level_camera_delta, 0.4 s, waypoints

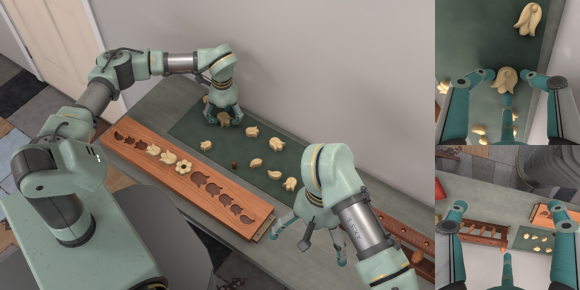R 136 882 410, 0 100 0, -58 0 82, 142, tips 0 -82 147, 71 41 147, -71 41 147. L -54 1111 910, 0 100 0, 14 0 99, 51, tips 0 33 146, 29 -17 146, -29 -17 147. Base. Camera 1134, -6 81 58, 100 7 0

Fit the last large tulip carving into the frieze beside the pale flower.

R500500500500500500500 L500501500500500500490t500495500i496502500m505502500 B500500500
